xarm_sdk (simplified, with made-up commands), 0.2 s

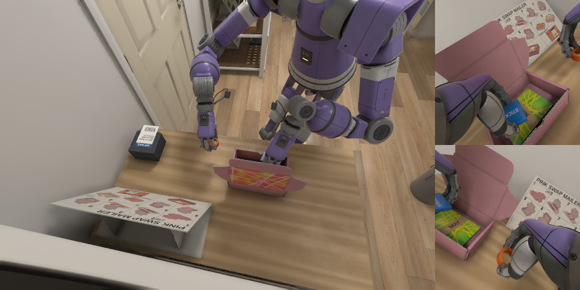R 512 -29 113, -5 11 -99, 77 64 4, 35, tips 15 19 124, 21 67 126, 4 70 126, -13 63 122. L 409 166 108, 7 -10 -99, -95 -32 -4, 41, tips 15 -11 124, 21 -67 126, 4 -67 125, -13 -68 122. Base. Camera 743 377 828, -28 -46 -84, -76 64 -10
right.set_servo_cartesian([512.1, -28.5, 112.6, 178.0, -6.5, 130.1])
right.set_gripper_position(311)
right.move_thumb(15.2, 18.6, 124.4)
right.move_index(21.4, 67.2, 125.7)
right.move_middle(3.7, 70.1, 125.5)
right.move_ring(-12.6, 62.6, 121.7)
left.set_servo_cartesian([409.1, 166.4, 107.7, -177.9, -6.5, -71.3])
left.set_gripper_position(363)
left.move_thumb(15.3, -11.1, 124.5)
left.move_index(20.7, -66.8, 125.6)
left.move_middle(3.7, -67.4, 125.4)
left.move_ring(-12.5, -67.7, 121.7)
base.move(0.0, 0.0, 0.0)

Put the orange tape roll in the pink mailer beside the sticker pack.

right.set_servo_cartesian([512.1, -28.4, 112.5, 178.0, -6.5, 130.1])
right.set_gripper_position(181)
right.move_thumb(15.9, 36.0, 121.5)
right.move_index(21.0, 56.0, 122.7)
right.move_middle(3.9, 65.2, 124.1)
right.move_ring(-12.6, 62.9, 121.7)
left.set_servo_cartesian([423.9, 177.0, 72.0, -177.8, -6.5, -71.1])
left.set_gripper_position(230)
left.move_thumb(16.4, -29.9, 122.3)
left.move_index(21.1, -58.0, 123.1)
left.move_middle(3.9, -63.6, 124.1)
left.move_ring(-12.3, -66.4, 121.2)
base.move(-0.1, 0.0, 0.0)
